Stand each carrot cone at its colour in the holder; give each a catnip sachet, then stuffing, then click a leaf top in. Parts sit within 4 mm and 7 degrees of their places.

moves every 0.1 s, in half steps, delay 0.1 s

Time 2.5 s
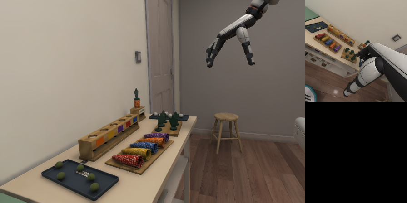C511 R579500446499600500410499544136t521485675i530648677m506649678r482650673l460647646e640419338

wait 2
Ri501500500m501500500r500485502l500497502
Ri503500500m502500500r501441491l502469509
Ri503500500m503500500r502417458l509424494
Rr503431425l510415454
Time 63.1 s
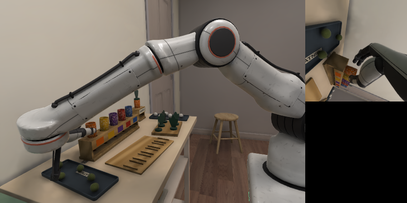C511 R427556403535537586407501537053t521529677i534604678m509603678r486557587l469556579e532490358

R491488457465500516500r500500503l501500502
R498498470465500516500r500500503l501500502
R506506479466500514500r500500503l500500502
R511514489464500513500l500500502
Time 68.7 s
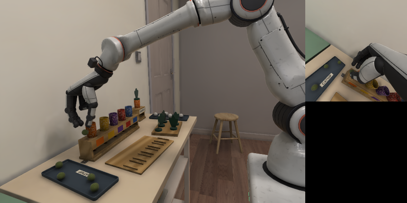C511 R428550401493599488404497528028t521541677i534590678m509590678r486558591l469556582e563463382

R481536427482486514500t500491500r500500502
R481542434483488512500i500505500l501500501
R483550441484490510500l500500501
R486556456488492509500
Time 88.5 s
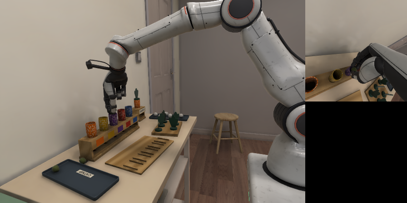C511 R446548451499600499460501591014t521546676i534581678m509582678r486557590l470556582e561465388

hold
Rt501501500
Rt500499500i500499500m500499500
Ri500501500m500501500
Rt500498500i500502500m500502500
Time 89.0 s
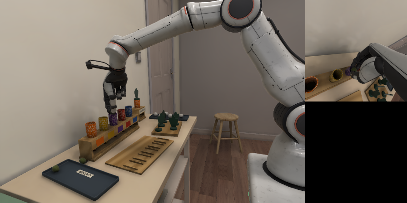C511 R446548451499600499460501591015t521545676i534581678m509582678r486557590l470556582e561465388

Rt500498500i500503500m500504500
Rt500497500i500504500m500504500
Rt500492500i500511500m500511500r500500501l500500501
Rt500487500i500516500m500514500r500500502l500500502
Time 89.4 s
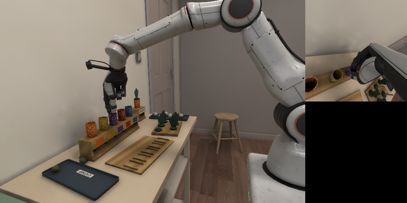C511 R446548451499600499460501591025t521541676i534587678m509589678r486557591l470556582e561465388

R503496500t500486500i500516500m500515500r500500503l500500502
Rt500492500i500510500l500500502
Rt500498500
Rl501500501
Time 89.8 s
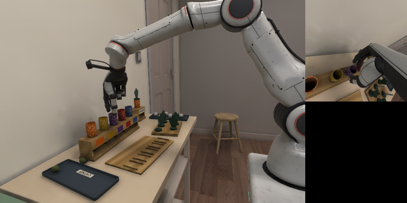C511 R446548451499600499460501591053t521529676i534603678m509603678r486557593l469555584e561465388

hold
hold
hold
hold
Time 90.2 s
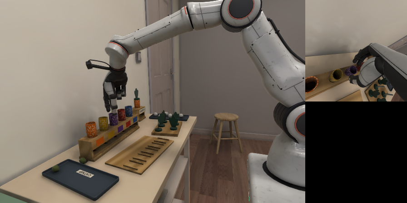C511 R446548451499600499460501591053t521529677i534603678m509603678r486557594l470555585e561465388

R502494501
R502490501
R499484494
R493476479500502503500
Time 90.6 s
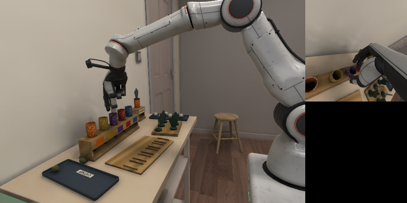C511 R446546451499600499460501591053t521529677i534603678m509603678r486557594l470555585e561465388

R481476457501502506500
R466482433501500506500
R457492412501500508500
R452500406503500510500
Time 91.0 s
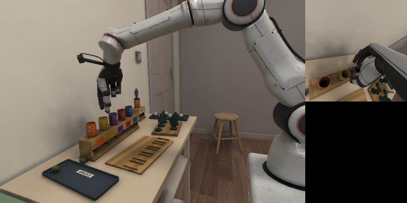C511 R439543437494600500461498592053t521529677i534603678m509603678r486557594l470555585e560465384

R452504406501500511500
R454510407500500510500
R452516406500500510500
R454524407500500510500
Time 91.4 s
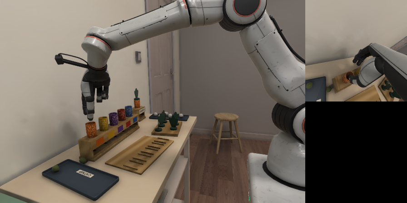C511 R427545417487599501461494592053t521529677i534603678m509603678r486557594l470555585e555467378

R455530408500500510500
R455534411500500510500
R456542417500500510500
R460554422500500510500
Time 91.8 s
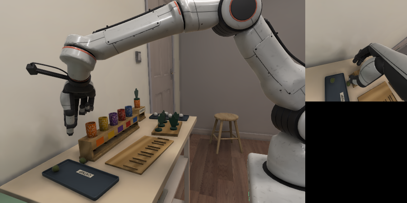C511 R417553397481598502462491592053t521529677i534603678m509603678r486557594l470555585e548472371

R466564437500500510500
R475570457
R485564478
R492548494
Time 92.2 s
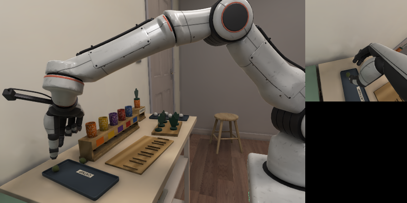C511 R410568387477597502463489592053t521529677i534603678m509603678r486557594l470555585e541478367

R497528500499500502500
hold
hold
hold
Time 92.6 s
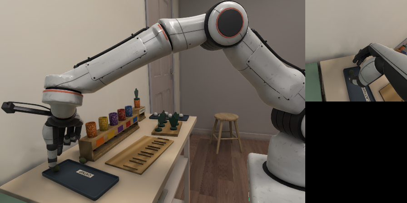C511 R410572387477597502463489592053t521529677i534603678m509603678r486557594l470555585e539479367

hold
hold
R503498502
hold
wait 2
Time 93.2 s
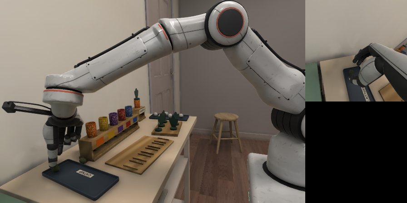C511 R410572387477597502463489592053t521529677i534603678m509603678r486557594l470555585e539479367

R502520501t500506500i500494500m500494500
R499542502t500511500i500488500m500488500
R497546500t500512500i500488500m500487500
R497528500t500511500i500487500m500487500
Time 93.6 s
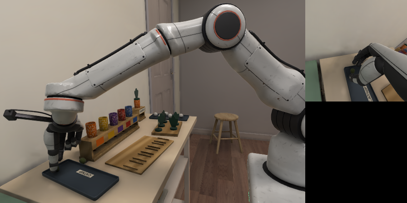C511 R409579387477597502463489592032t521539677i534593678m509593678r486557594l470555585e537482367

R502512501t500510500i500488500m500489500
R502504501t500510500i500494500m500494500
Rt500500499i499498499m500498499
Rt500499499r500500498l500500498
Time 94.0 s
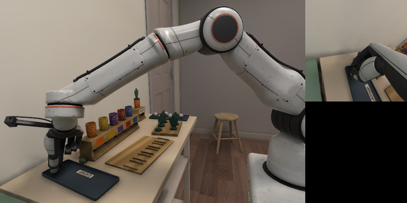C511 R409581387476597502463489592015t522548677i534583678m509584679r486557594l470555585e536483367

Rt500498499
R503494500r500501497l500501498
R504478501
R509456502l501500499
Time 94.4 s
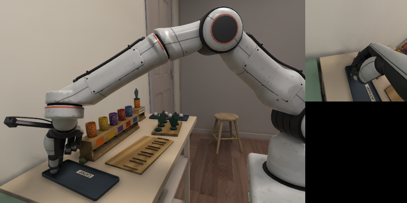C511 R409580387477597502463489592017t521545676i533583678m509584678r486558591l469556582e537482367

R517426508500502500500
R523406516500504497500
R532400528498504496500
R539404541499506494500
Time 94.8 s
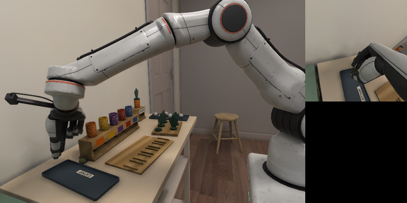C511 R414562390478597502465490593017t521545676i533583678m509584678r486558590l470556582e544475368

R546418554498506493500
R552430564498506493500
R556438575498506493500
R556444577498506493500
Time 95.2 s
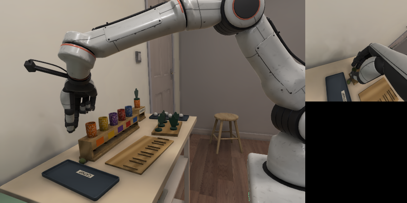C511 R424546403482598502469493595017t521545676i533583678m509584678r486558590l470556582e553468373

R554452583499508492500
R553458588499508492500
R551468591499508492500
R550474595499508492500
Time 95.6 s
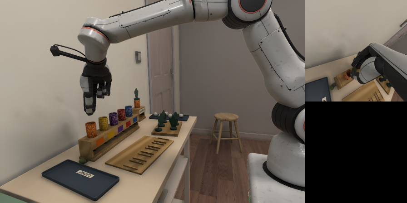C511 R435537422487599501474496596017t521545676i533583678m509584678r486558590l470556582e560464378

R547486596499508492500
R545494602499508492500
R542502602501508493500
R537510601501508493500
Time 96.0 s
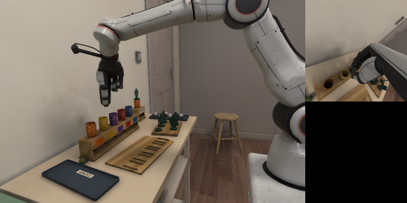C511 R445536444493600500479499598017t521545676i533583678m509584678r486558590l470556582e561464385

R534520598501508493500
R531526596499508494500
R526530584499506494500
R519532566501506496500
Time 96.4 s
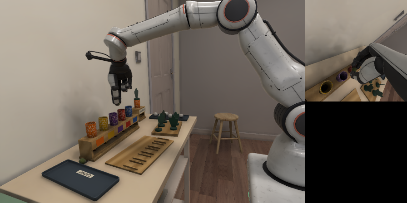C511 R451541464498600498484501599017t521545676i533583678m509584678r486558590l470556582e558467392

R510534536
R506532512
R502520501
hold
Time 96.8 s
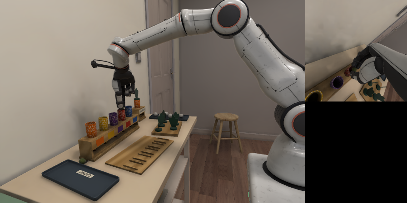C511 R453548469499600499485501599017t521545676i533583678m509584678r486558590l470556582e557469394

R501496498500500500500
hold
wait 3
R501500498
hold
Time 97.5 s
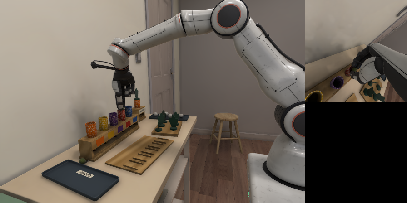C511 R453548469499600499485501599017t521545676i533583678m509584678r486558590l470556582e556469394

R501498498
hold
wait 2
Rt500499500i500501500m500501500
Rt500494501i501508501m500508501r500500501l500500501
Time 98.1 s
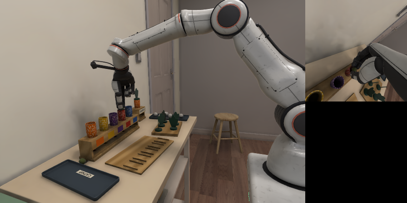C511 R452548469499600499485501599017t521545676i533584678m509584678r486558590l470556582e556469394

Rt500488501i501516501m500516501r500500503l500500502
Rt500487500i500516500m500516500l500500503
Rr500500502
hold
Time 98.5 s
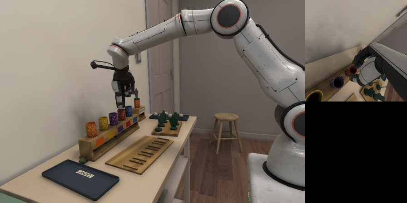C511 R452548469499600499485501599048t521532676i534601678m509601678r486558593l470556585e556469394

Rt500499500
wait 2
R503496500
R503494500
R503490500
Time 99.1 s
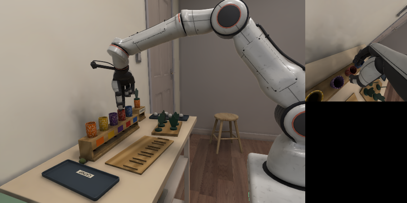C511 R453548469499600499485501599050t521531676i533602678m509602678r486558594l470556585e557469394

R499484492501498498500
R495474478504492498500
R486472450507484498500
R476476420511476496500
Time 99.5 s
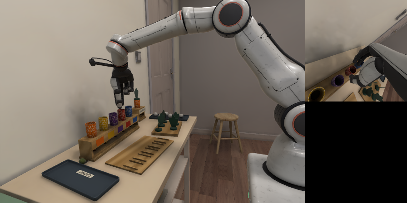C511 R451543464500600502479498598050t521531676i533602678m509602678r486558594l470556585e558467391

R471482398515468494500
R469486391517466495500
R470490390515466494500
R470496392515466494500
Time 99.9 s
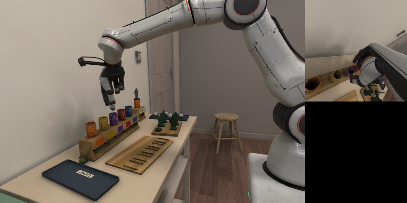C511 R444540442503599514456488589050t521531676i533602678m509602678r486558594l470556585e562464382

R469502391515464494500
R470506392514466496500
R470514392512466494500
R472522394513466493500
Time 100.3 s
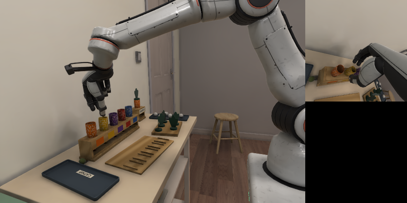C511 R437542418502596527434481573050t521531676i533602678m509602678r486558594l470556585e563462375

R472532396515466494500
R473542402514466496500
R476556420514466496500
R482576442514464496500
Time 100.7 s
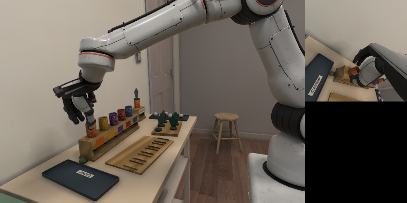C511 R431551398498592539417477551050t521531676i533602678m509602678r486558594l470556585e560464369

R486590469512466494500
R492590494509472495500
R496576505507478498500
R500556510504484501500
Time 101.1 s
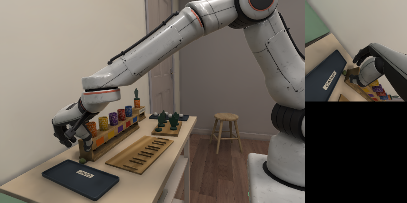C511 R428569394493588546407477530050t521531676i533602678m509602678r486558594l470556585e555467368

R501532508502490501500
R502512507
hold
R503498502
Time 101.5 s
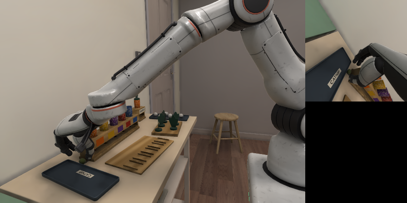C511 R428574395491588547406477525050t521531676i533602678m509602678r486558594l470556585e554467369

hold
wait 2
R502498504
hold
hold
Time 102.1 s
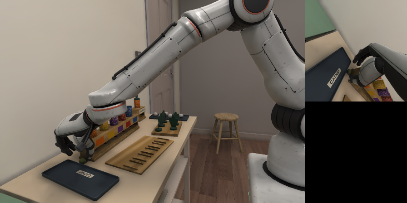C511 R428574396491588547406477526050t521531676i533602678m509602678r486558594l470556585e554467369

hold
R504502501502500501500
R504506501502498504500
R506512502502498507500
